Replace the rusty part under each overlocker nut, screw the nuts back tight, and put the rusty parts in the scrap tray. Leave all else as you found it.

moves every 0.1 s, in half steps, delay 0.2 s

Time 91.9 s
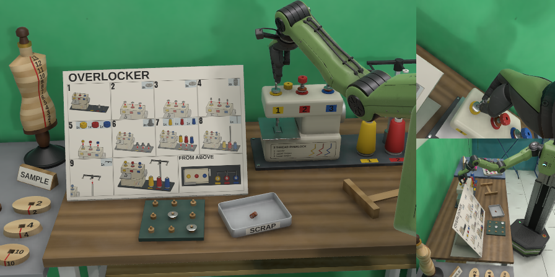C529 R544654606500600500495500600001t515535624i516557625m507545562r490543556e586633526

R500516500
R500510500
hold
hold
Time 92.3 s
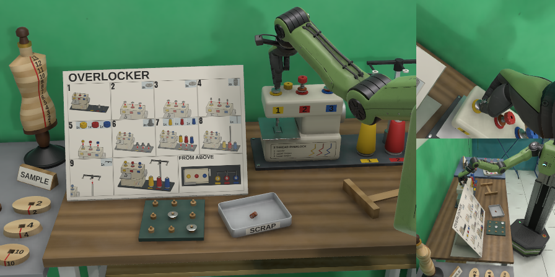C529 R544658606500600500495500600001t515535624i516557625m507545562r490543556e587634525

R500500500t502507498
hold
Rt502506498i501495498
Rt500502499i500498499
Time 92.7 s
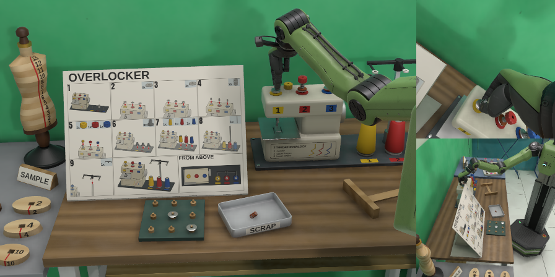C529 R544658606500600500495500600001t515535624i516557625m507545562r490543556e587635525

Rt499499500i500501500
Rt499498500i499502500
Rt500497500i500503500
Rt500496500i499504500
